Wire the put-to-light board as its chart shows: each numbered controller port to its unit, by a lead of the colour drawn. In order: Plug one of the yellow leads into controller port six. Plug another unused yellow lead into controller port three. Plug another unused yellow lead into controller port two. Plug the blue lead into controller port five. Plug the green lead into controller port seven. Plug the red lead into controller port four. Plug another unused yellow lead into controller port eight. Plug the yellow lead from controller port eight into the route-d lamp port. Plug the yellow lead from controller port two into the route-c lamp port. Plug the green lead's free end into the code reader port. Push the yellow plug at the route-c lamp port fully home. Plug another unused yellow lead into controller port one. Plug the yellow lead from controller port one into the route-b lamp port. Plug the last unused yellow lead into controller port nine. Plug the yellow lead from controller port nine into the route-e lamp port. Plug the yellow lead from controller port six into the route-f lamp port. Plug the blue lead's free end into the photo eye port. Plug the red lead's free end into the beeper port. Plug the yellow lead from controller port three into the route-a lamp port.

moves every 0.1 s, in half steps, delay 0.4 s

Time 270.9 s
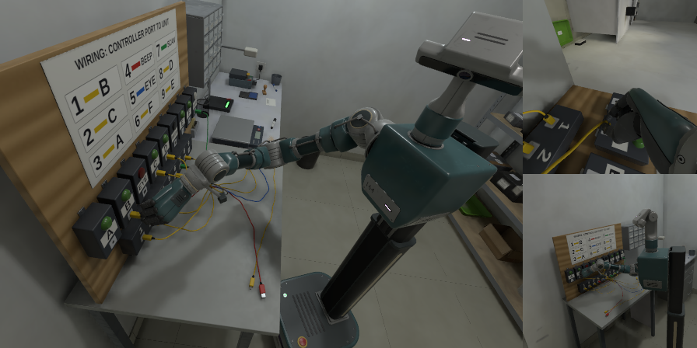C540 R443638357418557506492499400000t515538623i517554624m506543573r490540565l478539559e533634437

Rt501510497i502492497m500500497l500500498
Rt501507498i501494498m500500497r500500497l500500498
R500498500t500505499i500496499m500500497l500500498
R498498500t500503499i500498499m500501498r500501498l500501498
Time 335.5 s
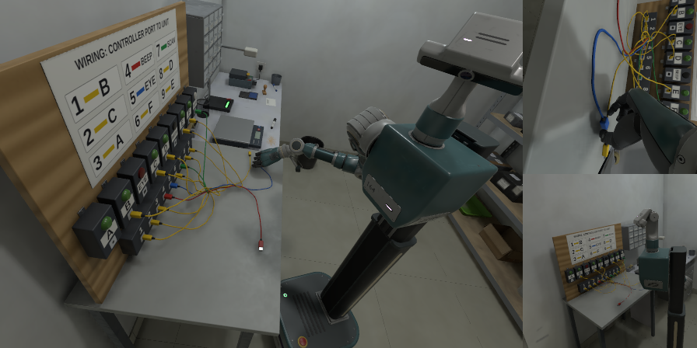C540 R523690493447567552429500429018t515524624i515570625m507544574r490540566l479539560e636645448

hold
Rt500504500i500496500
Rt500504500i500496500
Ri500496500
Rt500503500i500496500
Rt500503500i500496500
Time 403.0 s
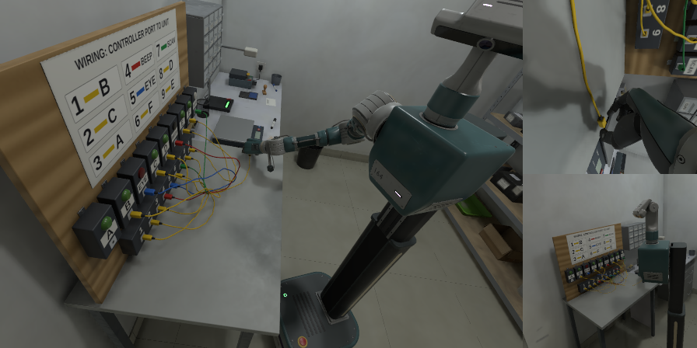C540 R513688513496567574400499495016t515525624i515569625m506544574r490540566l478540559e615621475

hold
R500500498
hold
hold
hold
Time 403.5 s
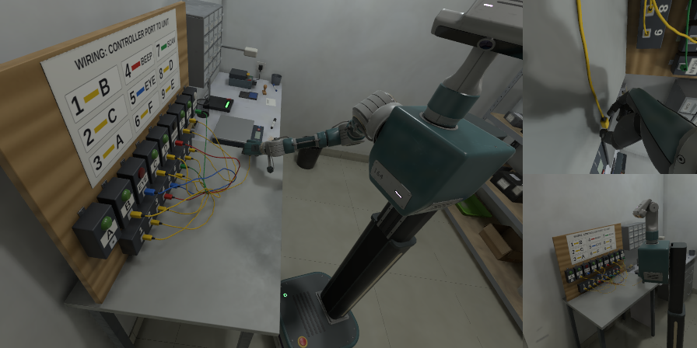C540 R513690513496567574400499495016t515525624i515569625m506544574r490540566l478540559e615621475

Rt500504500i500496500
hold
Rt500504500i500496500
Rt500504500i500496500
Rt500504500i500496500
Ri500496500
Rt500504500i500495500
Rt500504500i500495500
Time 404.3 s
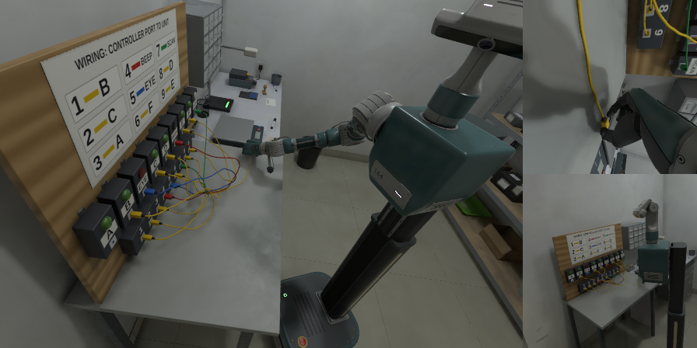C540 R513690513496567574400499495010t515529624i515565625m506544574r490540566l478540559e615621474

Rt500504500i501495500
Rt500502499i500497499
Rt501508497i502492497m500500498r500500498l501500498
Rt501513495i502487494m500500497r500500497
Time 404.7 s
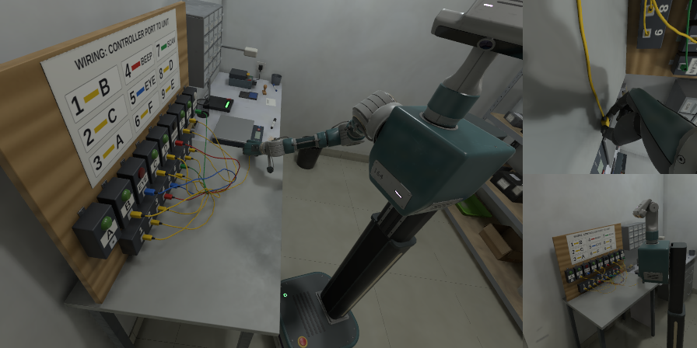C540 R513690513496567574400499495005t515532624i515561625m506544574r490540566l478540559e615621474

Rt501514495i502487495l501500497
Rm500500497r500500497
R500492498m500500497r500500497l500500498
R500476498m500500497r500500497l500500498
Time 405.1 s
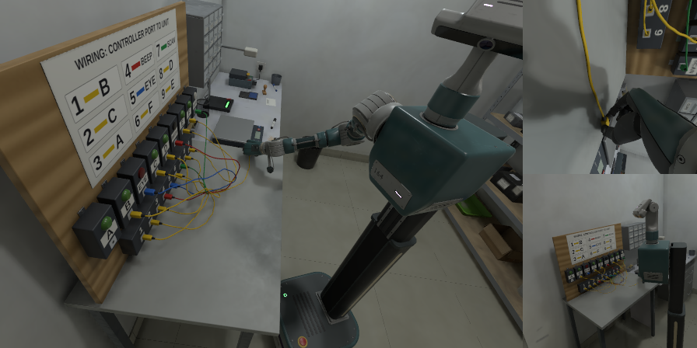C540 R513690513496567574400499495003t515533624i516559625m506544574r490540566l478539559e615621474

R500458492500498500500m500500497r500500497l500501498
R495442480500494500500
R488432463500490500500t502513496m500500497r500501497l500501498e504454532
R481428443500484500500
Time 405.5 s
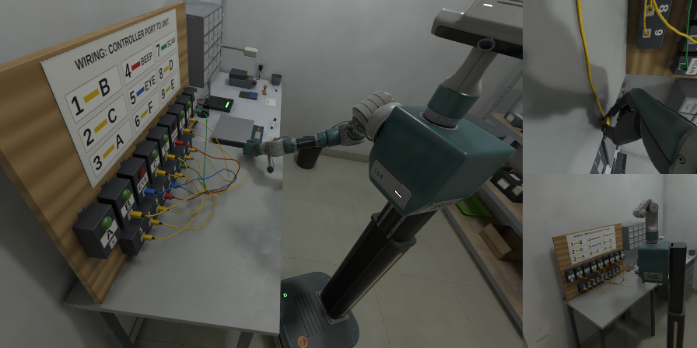C540 R513689513496567574400499495001t515535624i516558625m507544570r490540562l479540556e615621475

R478432427500480500500m500500497l500501498
R476440417500478498500m500500497r499501498l500501498
R471452411502478498500
R467464408502480498500
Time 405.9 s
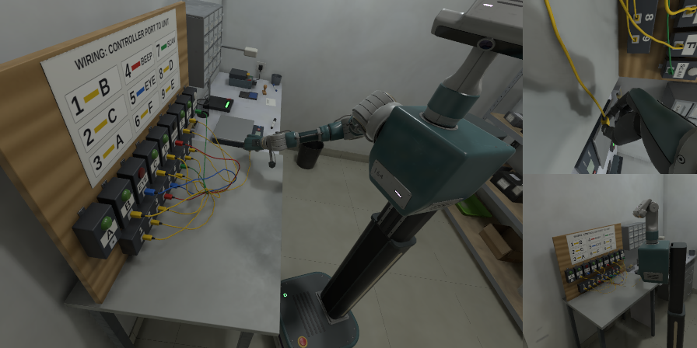C540 R512679509493567574400499491002t515535624i516558625m507544567r490540559l479541554e616614479

R467472406500480498500m500501499r500502499e461492514
R467474404500480498500e453492515
R469478404502480498500e449496513
R469478404502480498500
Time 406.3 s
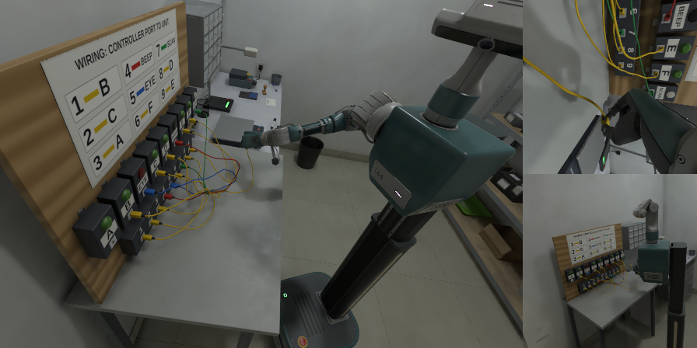C540 R505665491481566572403500475002t515535624i516558625m507544563r490541556l478542551e613608484

R469476404500480498500
R469476404500482496500
R469476406500482496500
R467476406500480498500
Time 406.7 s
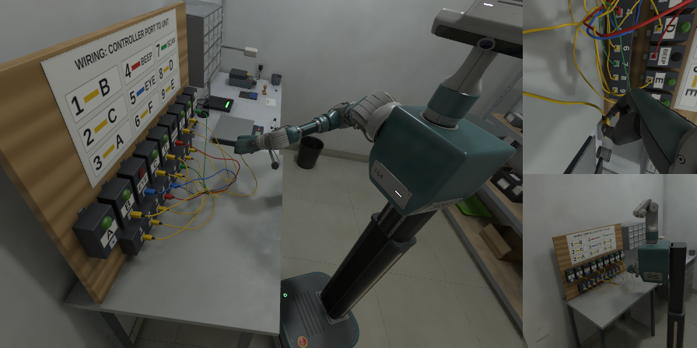C540 R498660472472566570408501462002t515535624i516558625m507545562r490543556l478542551e603607486

R469476406500478498500
R469476404500480498500
R469476404498480498500
R469478404498478498500
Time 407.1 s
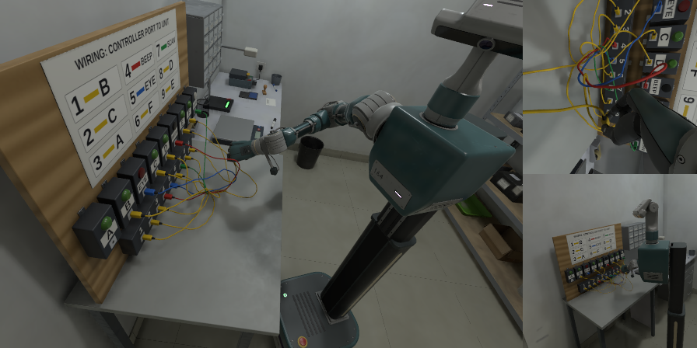C540 R491656452465567566414504450002t515535624i516558625m507545562r490543556l478542551e589609486

R469476406498478498500
R469476406498478500500
R469476406498478500500
R471478405498476500500
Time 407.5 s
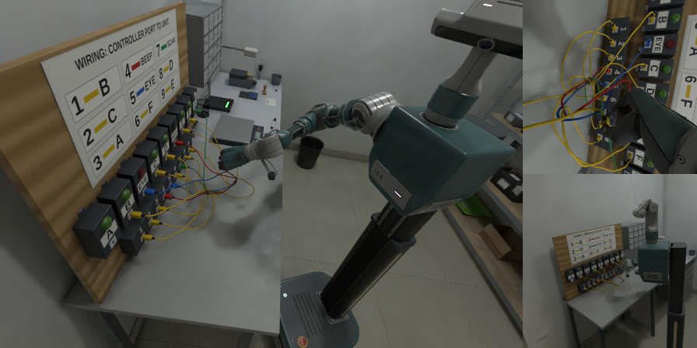C540 R484651432456567560422505438002t515535624i516558625m507545562r490543556l478542551e576615481

R471476405498476500500
R471478405498476500500
R471476405496476500500
R469478406496476500500
